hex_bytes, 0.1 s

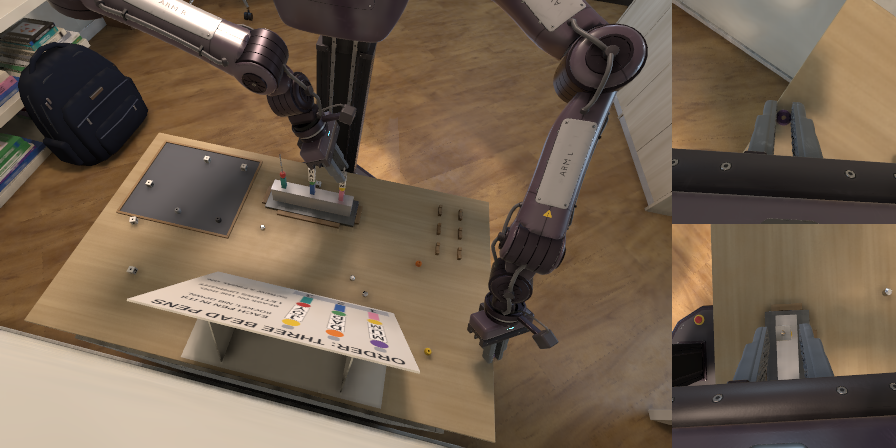R 42 559 466, 49 87 -9, -18 0 -98, 28. L 370 701 103, 15 87 -47, -96 0 -29, 13. Base. Camera 786, 5 86 50, 100 -5 0

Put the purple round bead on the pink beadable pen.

7BA80E7467FB80083FBEE7EC8467587BD7EA888FEF800800800
